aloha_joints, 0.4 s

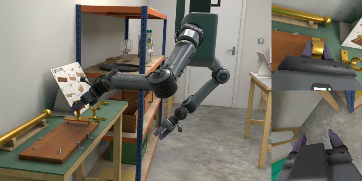R joints -45 13 -11 95 -4 -5 51, 202 -191 658, 64 25 -72, -32 -77 -55, 79. L joints 20 58 -37 110 -23 -46 -99, 578 320 959, 76 0 -65, 0 -100 0, 30. Torso joints 484. Base. Camera 31 1678 1367, 17 -96 -21, -98 -18 3
[0.343, 1.005, -0.652, 1.917, -0.410, -0.807, -1.728, 0.32, -0.783, 0.230, -0.198, 1.662, -0.062, -0.092, 0.892, 0.84, 0.484, 0.000, 0.000, 0.000]

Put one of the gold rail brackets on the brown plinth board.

[0.328, 0.995, -0.677, 1.887, -0.345, -0.785, -1.770, 0.19, -0.781, 0.230, -0.198, 1.661, -0.062, -0.092, 0.892, 0.84, 0.484, 0.000, 0.000, 0.000]
